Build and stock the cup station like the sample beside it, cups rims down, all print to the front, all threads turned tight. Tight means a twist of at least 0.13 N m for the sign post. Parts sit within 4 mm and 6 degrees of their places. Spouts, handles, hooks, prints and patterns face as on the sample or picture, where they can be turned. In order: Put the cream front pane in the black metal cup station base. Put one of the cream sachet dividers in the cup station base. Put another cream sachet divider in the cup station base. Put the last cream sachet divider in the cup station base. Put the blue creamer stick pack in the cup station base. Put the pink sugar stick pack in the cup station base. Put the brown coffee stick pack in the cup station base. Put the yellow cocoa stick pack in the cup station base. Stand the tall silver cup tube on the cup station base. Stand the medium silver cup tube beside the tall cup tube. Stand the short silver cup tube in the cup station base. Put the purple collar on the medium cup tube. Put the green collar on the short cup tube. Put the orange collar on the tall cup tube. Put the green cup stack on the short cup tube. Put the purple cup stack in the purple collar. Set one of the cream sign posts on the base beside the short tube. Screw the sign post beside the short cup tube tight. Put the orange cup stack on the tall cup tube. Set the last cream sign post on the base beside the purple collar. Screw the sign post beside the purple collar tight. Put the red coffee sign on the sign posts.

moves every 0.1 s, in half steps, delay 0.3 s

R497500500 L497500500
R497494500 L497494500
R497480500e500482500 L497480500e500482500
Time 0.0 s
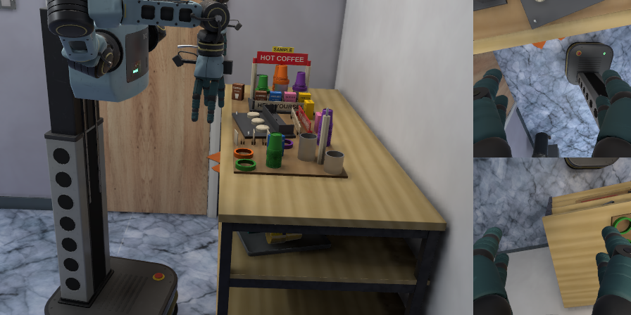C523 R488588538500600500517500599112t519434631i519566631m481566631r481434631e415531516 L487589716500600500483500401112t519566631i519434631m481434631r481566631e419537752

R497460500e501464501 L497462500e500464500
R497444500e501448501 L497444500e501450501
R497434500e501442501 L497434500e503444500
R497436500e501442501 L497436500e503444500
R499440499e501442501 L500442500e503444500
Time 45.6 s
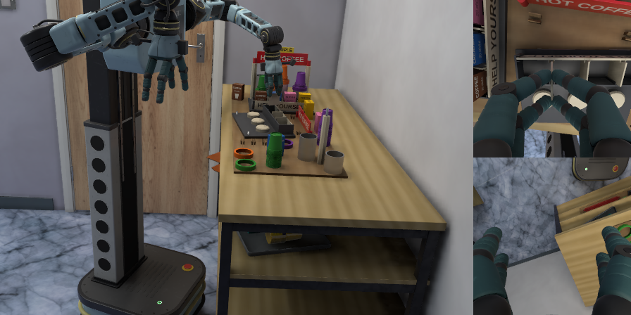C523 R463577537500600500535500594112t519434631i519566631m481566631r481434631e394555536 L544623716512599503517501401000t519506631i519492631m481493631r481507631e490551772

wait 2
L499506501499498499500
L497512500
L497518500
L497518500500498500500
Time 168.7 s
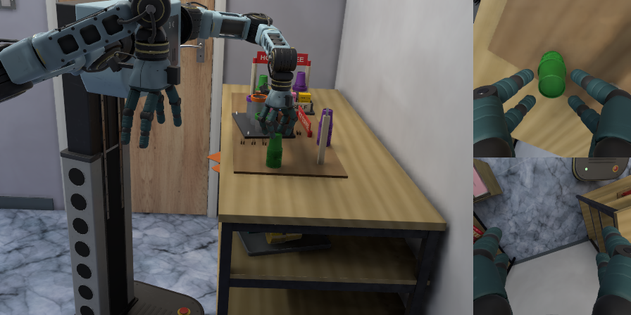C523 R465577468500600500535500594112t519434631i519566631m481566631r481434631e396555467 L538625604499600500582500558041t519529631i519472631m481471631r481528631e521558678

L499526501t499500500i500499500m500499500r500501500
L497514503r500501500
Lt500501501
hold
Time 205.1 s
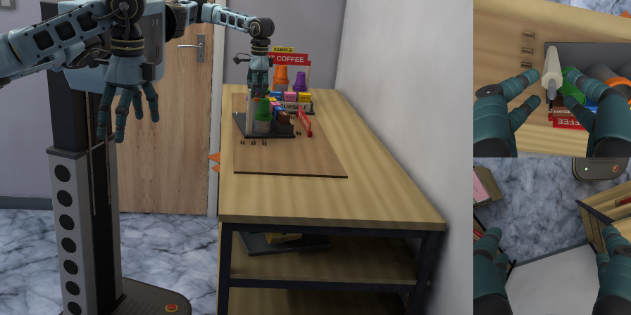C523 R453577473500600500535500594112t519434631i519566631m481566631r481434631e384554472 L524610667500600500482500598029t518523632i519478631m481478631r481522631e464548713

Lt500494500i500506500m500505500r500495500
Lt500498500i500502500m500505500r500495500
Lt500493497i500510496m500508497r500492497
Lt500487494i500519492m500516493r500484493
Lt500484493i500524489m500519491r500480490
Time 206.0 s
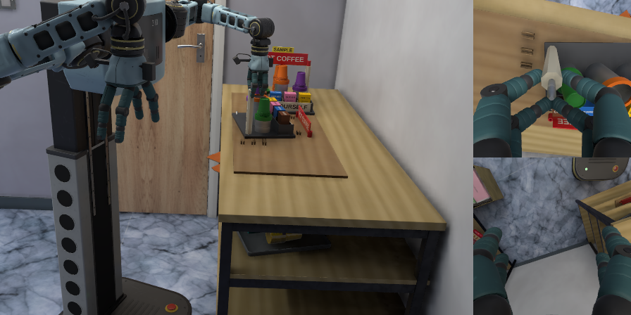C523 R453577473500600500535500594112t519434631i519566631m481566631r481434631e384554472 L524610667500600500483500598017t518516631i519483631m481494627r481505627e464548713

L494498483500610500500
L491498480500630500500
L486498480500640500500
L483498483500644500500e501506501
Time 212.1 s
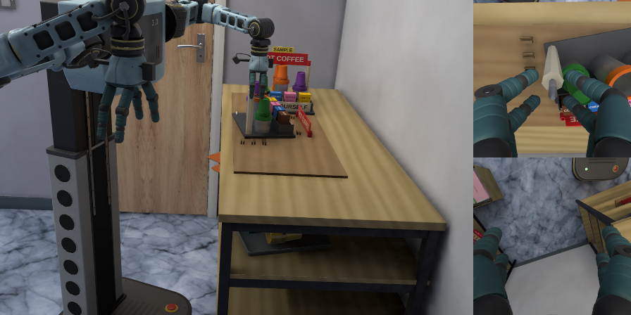C523 R453577473500600500535500594112t519434631i519566631m481566631r481434631e384554472 L524610667500600500480500598030t518523631i519477631m481477631r481522631e464548713

hold
L499500501
hold
Lt501495500i500506500m500505500r500495500
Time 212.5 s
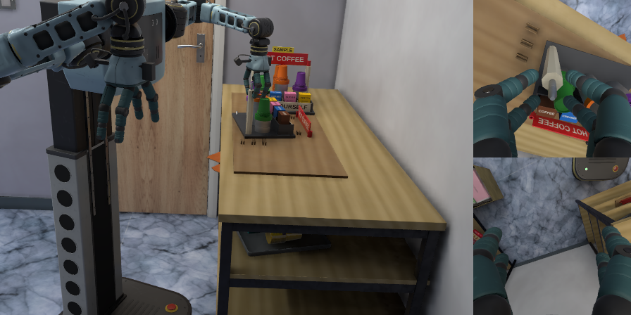C523 R453577473500600500535500594112t519434631i519566631m481566631r481434631e384554472 L524610668500600500456500590030t518523631i519477631m481477631r481522631e463547714

hold
Lt500495500i500506500m500506500r500495500
Lt500495500i500505500m500506500r500495500
Lt500496499i500506498m500505498r500495498
Lt500491497i500515494m500513495r500487495
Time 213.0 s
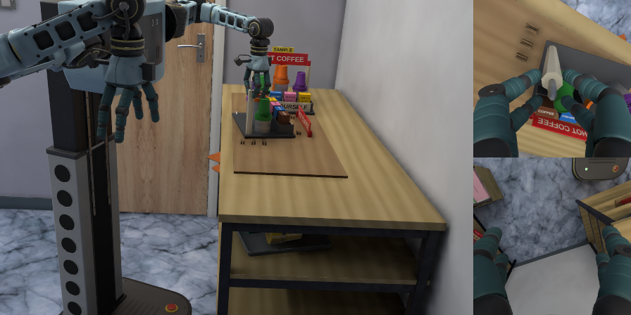C523 R453577473500600500535500594112t519434631i519566631m481566631r481434631e384554472 L524610668500600500456500590021t519518631i519481632m481482631r481518631e463547714

Lt500486493i500524489m500520490r500480490
Lt500485493i500524488m500518491r500482491
L499498499500516500500t500483493i500526488m500513493r500487493
L500498494500546500500r500488494
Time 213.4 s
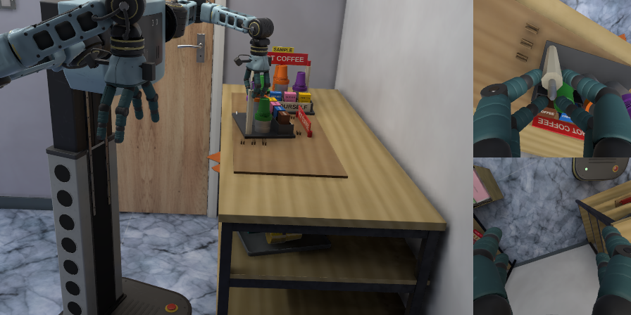C523 R453577473500600500535500594112t519434631i519566631m481566631r481434631e384554472 L524610668500600500456500590017t519517631i519483631m481493627r481507627e463547714

L501498487500582500500
L501498482500616500500
L496498479500638500500
L491498477500648500500e511508500
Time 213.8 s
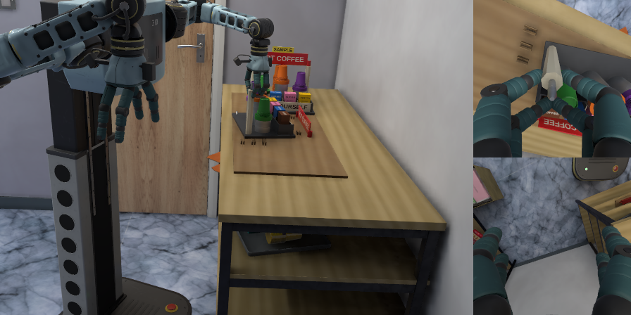C523 R453577473500600500535500594112t519434631i519566631m481566631r481434631e384554472 L524611667500600500483500599017t519516630i519483631m481494627r481505627e464547713

L487498479500652500500
L484498482500652500500
L480498486500652500500
L476498490500652500500
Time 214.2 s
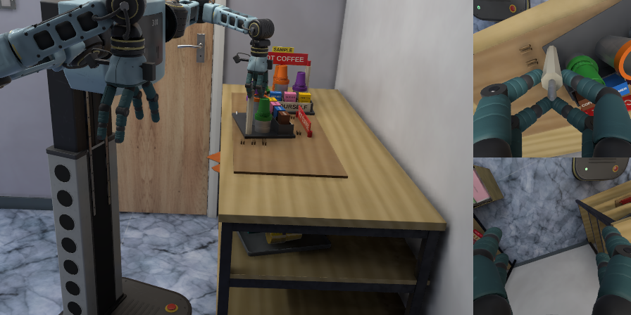C523 R453577473500600500535500594112t519434631i519566631m481566631r481434631e384554472 L524611663500600500562500579017t519516630i519483631m481494627r481505627e466548713

L474498495500654500500
L475498500500654500500e483500503
L475498506500654500500e477500503
L476498510500652500500e472498506
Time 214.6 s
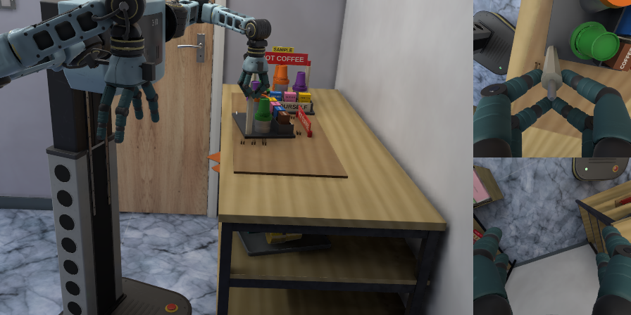C523 R453577473500600500535500594112t519434631i519566631m481566631r481434631e384554472 L520611661500600500600500504017t519516630i519483631m481494627r481505627e465547713

L479498516500652500500e475496503
L482498519500652500500e472494503
L486498523500654500500e472494503
L492498526500654500500e475498503
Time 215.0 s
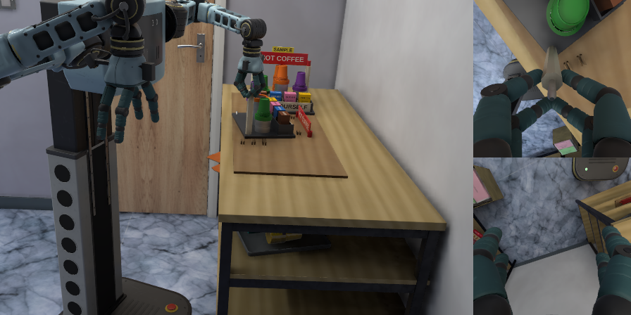C523 R453577473500600500535500594112t519434631i519566631m481566631r481434631e384554472 L517611662500600500575500434017t519516630i519483631m481494627r481505627e461547714

L497498525500654500500
L503498525500652500500
L507498524500652500500
L511498523500652500500e497500500
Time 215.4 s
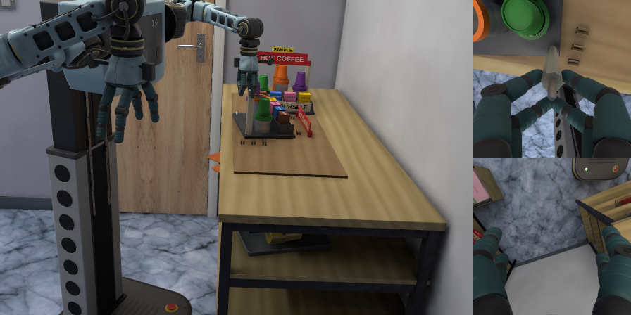C523 R453577473500600500535500594112t519434631i519566631m481566631r481434631e384554472 L515611666500600500497500400017t519516631i519483631m481494627r481505627e457546714

L516498518500654500500e503504500
L520500514499654499500e510508499
L521500510499654499500
L521498504499652499500
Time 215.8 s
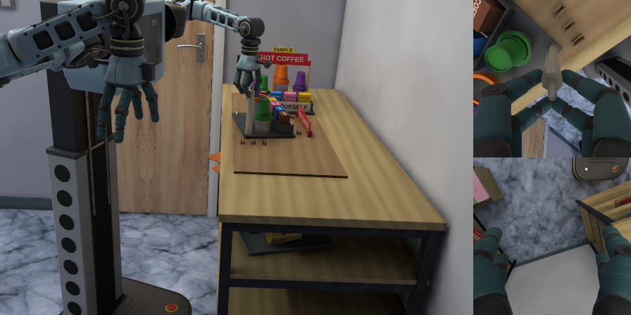C523 R453577473500600500535500594112t519434631i519566631m481566631r481434631e384554472 L517611670499600500422500437017t519516631i519484631m481494627r481505627e456546714

L518498501500626500500
L511498500500580500500
L504498499500538500500
hold
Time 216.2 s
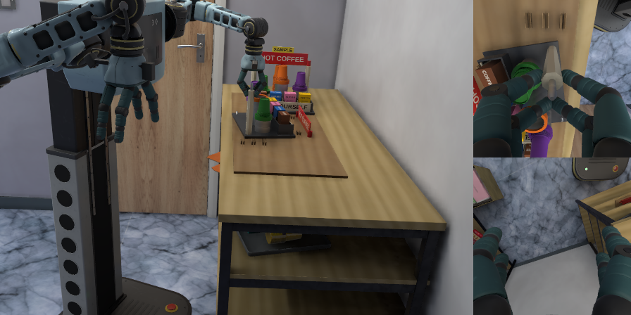C523 R453577473500600500535500594112t519434631i519566631m481566631r481434631e384554472 L521611670500600500403500523017t519516631i519483631m481494627r481505627e459546714

hold
hold
L499498501500498500500t500488496i500520492m500509496r500491496
L497498500500490500500t500496499i500507498m500503499r500497499
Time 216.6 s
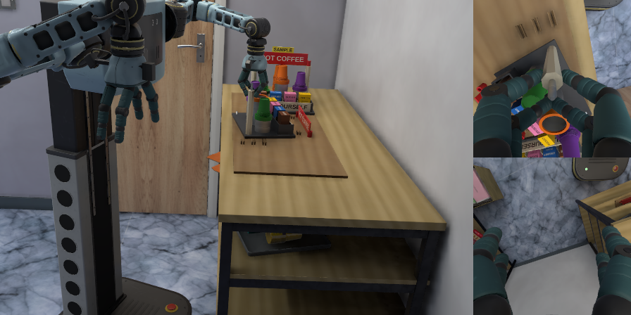C523 R453577473500600500535500594112t519434631i519566631m481566631r481434631e384554472 L521611670500600500406500533017t519516631i519483631m481494627r481505627e459546714

L493498501500466500500t500501500i500499500m500499500r500501500
L487498502500436500500t500503500i500497500m500497500r500503500e492502500
L482500502500404500500t500504500i500495500m500495500r500505500e486500500
L479500499500380500500t500505500i500495500m500490502r500510502e480504503
L479500496500364500500t500503500i500497500m500489503r500511503
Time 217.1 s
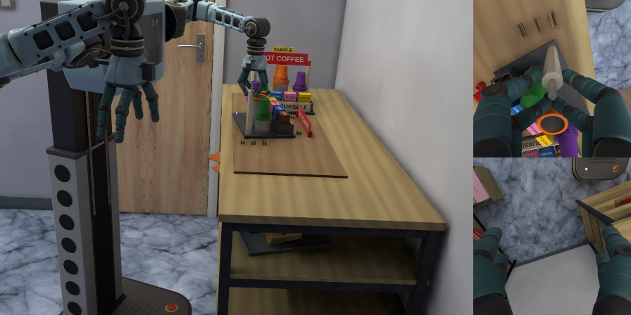C523 R453577473500600500535500594112t519434631i519566631m481566631r481434631e384554472 L521611670500600500403500523020t519518631i519482631m481493627r481507627e459546714

L479498490500358500500m500490503r500510503
L480500489500356500500m500493502r500507502
L481500485500356500500e499502499
L487500482500356500500r500503501e503504500
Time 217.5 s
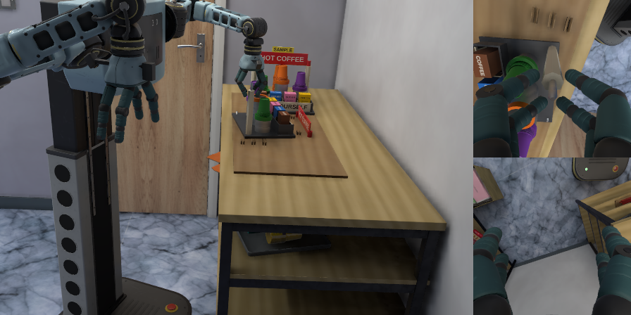C523 R453577473500600500535500594112t519434631i519566631m481566631r481434631e384554472 L518611670500600500414500449029t519523631i519477631m481482630r481518630e456546714

L493498479500356500500e507504501
L496500479500356500500m500499500e516504498
L501500479500356500500e517502500
L504500479500356500500e520504500
